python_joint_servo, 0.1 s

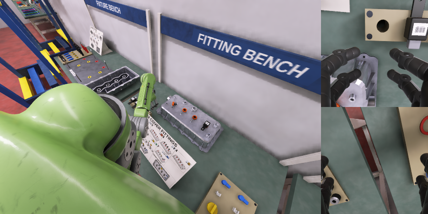R joints 77 -50 91 72 121 147 -21, 147 -493 168, 0 0 -100, 42 91 0, 126, tips 18 -74 147, 18 74 147, -18 74 147, -18 -74 147. L joints 32 -8 71 39 47 -129 -82, 463 433 121, 0 0 -100, 13 99 0, 41, tips 18 29 146, 18 -28 147, -18 -28 146, -18 28 147. Torso joints 837. Base. Head 38 53. Camera 90 46 801, 47 37 -80, 61 -79 0
right.servo_j([1.352, -0.881, 1.584, 1.256, 2.114, 2.558, -0.372])
right.gripper.move(0.126)
right.move_thumb(0.018, -0.074, 0.147)
right.move_index(0.018, 0.074, 0.147)
right.move_middle(-0.018, 0.074, 0.147)
right.move_ring(-0.018, -0.074, 0.147)
left.servo_j([0.554, -0.135, 1.245, 0.685, 0.817, -2.260, -1.435])
left.gripper.move(0.041)
left.move_thumb(0.018, 0.029, 0.146)
left.move_index(0.018, -0.028, 0.147)
left.move_middle(-0.018, -0.028, 0.146)
left.move_ring(-0.018, 0.028, 0.147)
torso.move(0.837)
base.move(0.000, 0.000, 0.000)
head.move(0.662, 0.925)

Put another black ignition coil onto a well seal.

right.servo_j([1.352, -0.881, 1.582, 1.258, 2.114, 2.556, -0.371])
left.servo_j([0.656, -0.058, 1.167, 0.671, 0.789, -2.227, -1.559])
left.move_thumb(0.018, 0.028, 0.146)
left.move_index(0.018, -0.029, 0.147)
left.move_ring(-0.018, 0.028, 0.146)
head.move(0.659, 0.924)
